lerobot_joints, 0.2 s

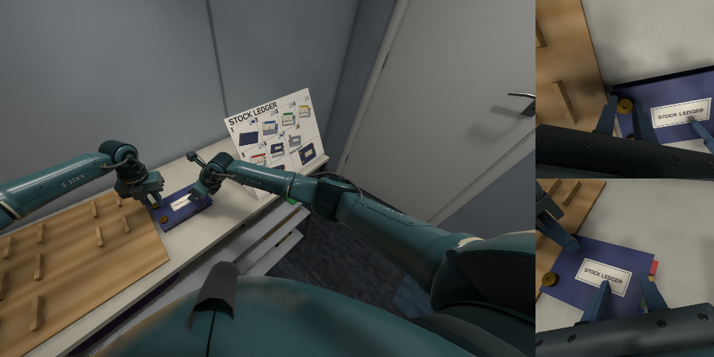R joints 60 0 -72 61 -122 49 -5, 570 144 42, 33 56 -76, 86 -50 0, 44. L joints 74 41 -85 74 -101 81 38, 545 274 41, 0 1 -100, 8 -100 -1, 23. Torso joints 391. Base. Camera 109 -17 522, 70 -15 -70, -21 -98 0
{"right_j1.pos": 59.6, "right_j2.pos": 0.3, "right_j3.pos": -71.7, "right_j4.pos": 61.2, "right_j5.pos": -121.8, "right_j6.pos": 49.3, "right_j7.pos": -5.1, "right_grip.pos": 40, "left_j1.pos": 73.5, "left_j2.pos": 41.3, "left_j3.pos": -84.7, "left_j4.pos": 74.4, "left_j5.pos": -101.0, "left_j6.pos": 81.5, "left_j7.pos": 38.0, "left_grip.pos": 21, "t1.pos": 391.0, "forward.pos": 0.0, "left.pos": 0.0, "turn_left.pos": 0.0}

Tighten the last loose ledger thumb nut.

{"right_j1.pos": 59.6, "right_j2.pos": 0.2, "right_j3.pos": -71.8, "right_j4.pos": 60.8, "right_j5.pos": -121.7, "right_j6.pos": 49.4, "right_j7.pos": -5.2, "right_grip.pos": 40, "left_j1.pos": 74.7, "left_j2.pos": 41.2, "left_j3.pos": -86.5, "left_j4.pos": 74.2, "left_j5.pos": -99.8, "left_j6.pos": 80.8, "left_j7.pos": 6.9, "left_grip.pos": 8, "t1.pos": 390.7, "forward.pos": 0.0, "left.pos": 0.0, "turn_left.pos": 0.0}
